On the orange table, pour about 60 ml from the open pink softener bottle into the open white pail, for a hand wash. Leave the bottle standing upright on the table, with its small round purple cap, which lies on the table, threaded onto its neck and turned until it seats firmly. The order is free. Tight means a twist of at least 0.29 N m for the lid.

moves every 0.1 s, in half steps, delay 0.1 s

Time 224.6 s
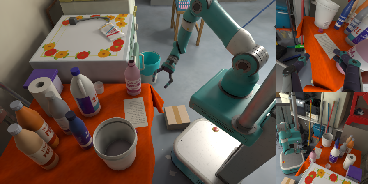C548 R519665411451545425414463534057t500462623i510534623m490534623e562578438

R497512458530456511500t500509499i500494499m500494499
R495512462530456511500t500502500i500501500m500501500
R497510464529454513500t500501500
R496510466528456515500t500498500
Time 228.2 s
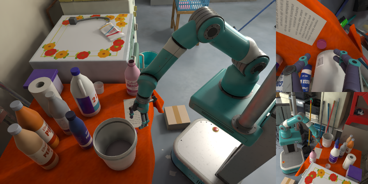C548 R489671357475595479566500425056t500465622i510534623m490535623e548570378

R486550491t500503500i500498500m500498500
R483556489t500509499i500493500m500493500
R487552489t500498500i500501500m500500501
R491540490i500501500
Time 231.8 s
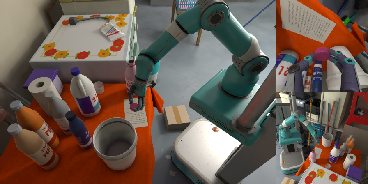C548 R487657372474594480559499420030t500477622i510522623m490522623e552563386

R502428572498512499500
R502428572498512499500
R502428572501510498500
R501428571501510498500
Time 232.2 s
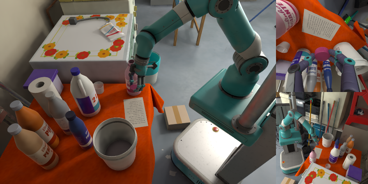C548 R488642387472594481553498415030t500477622i510522623m490522623e560557393

R501428571500510500500
R500430573500510500500
R497446580500510500500
R490468586500508500500
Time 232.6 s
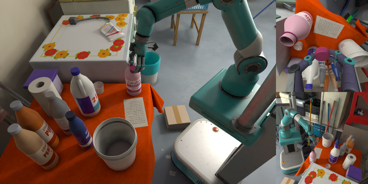C548 R488627402471594483546498411030t500477622i510522623m490522623e565553398

R485500584t500513496i500490497m500488497
R480522574t500511497i500492498m500490497
R482526557
R489520541500500500500
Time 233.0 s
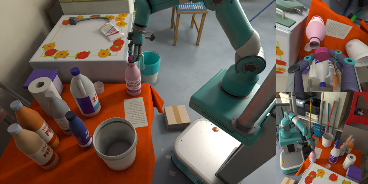C548 R485627419471594483544497410030t500477622i510522623m490522623e562557406

R494510521
hold
R500500500
hold
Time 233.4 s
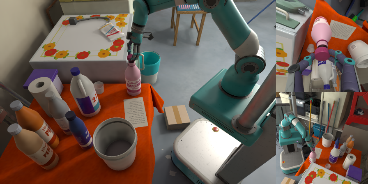C548 R484629423471594483544497410030t500477622i510522623m490522623e559560409

hold
hold
hold
R501506498503500499500
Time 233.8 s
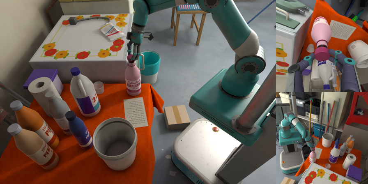C548 R484629423471594483544497410030t500477622i510522623m490522623e560560409

R499514497503500497500
R499516497503500497500
R500512500
R502510501
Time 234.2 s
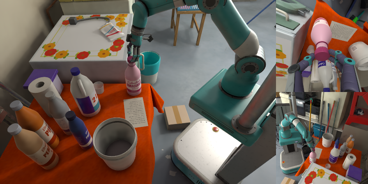C548 R484632423473595485544498410030t500477622i510522623m490522623e559560408

R502510501
R500512500
R500510500
R500508500
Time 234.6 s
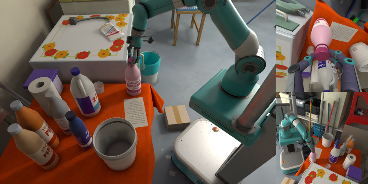C548 R484634423473595485544498410030t500477622i510522623m490522623e558561409

R500508500
hold
hold
Rt500513496i500491497m500489497
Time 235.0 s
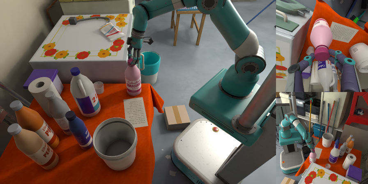C548 R484635423473595485544499410030t500477622i510522623m490522623e558561409

Rt500515495i500489497m500488497
R500502500501500498500
R498500499504500489500t500511497i500493498m500491498
R496500499510500480500
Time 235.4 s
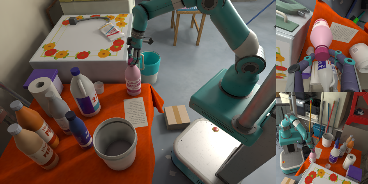C548 R484635423474595485544498410030t500477622i510521623m490522623e558561409

R494502498514500475500t500508498i500494499m500492498
R497502497516500474500t500507498i500495499m500494498
R497502497516500474500
R496502499514500475500t500508498m500493499
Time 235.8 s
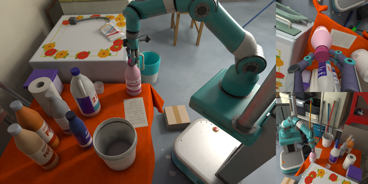C548 R484635422491599495544499410031t500477622i510522623m490522623e552566407

R496502499508500484500
Rm500494499
hold
hold
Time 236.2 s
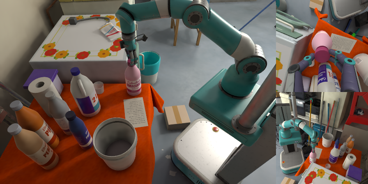C548 R483635422500600500544500410031t500477622i510522623m490522623e547572406

hold
hold
hold
R500502500t500511497i500492498m500492498
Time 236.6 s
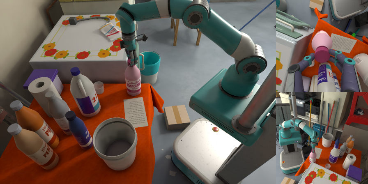C548 R483635422500600500544500410031t500477622i510522623m490522623e547572406

R500506500t500521492i500484495m500484495
R500512500500506500500t500532484i500475490m500475490
R500518500500544500500t500534482i500473489m500473489
R500520500500584500500i500474489
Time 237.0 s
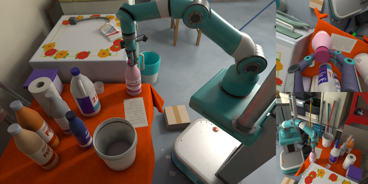C548 R483636422500600500540500408028t500478621i510521623m490521622e547572406

R500524500500604500500
R500526500499608497500
R500528500499610497500
R498530499499610497500
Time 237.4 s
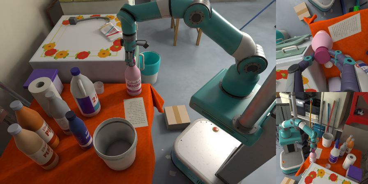C548 R484636422499600500469500405028t500479621i510521622m490521622e547572406

R498530499499608497500
R498530499499608497500
R498532499499610497500
R498532499499610497500
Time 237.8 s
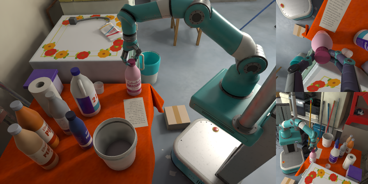C548 R484637422499600500411499454028t500479621i510521622m490521622e547572406

R498530499497610497500
R497530501498610495500
R497532501500610496500
R498532499499608497500
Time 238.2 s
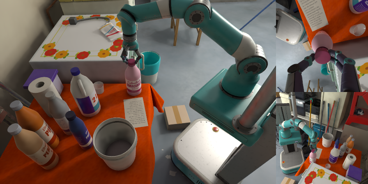C548 R484637422499600500405499531028t500479621i510521622m490521622e547572406

R498530499499608497500
R497530501497610497500
R497530501497610497500
R497530501499608497500
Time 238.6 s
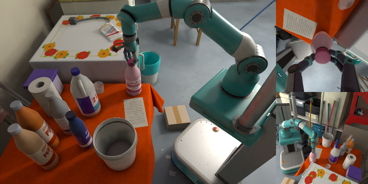C548 R484637422499600500454499589028t500479621i510521622m490521621e547572406

R497532501499610497500
R497532501499610497500
R499532502497610497500
R499532502497610497500
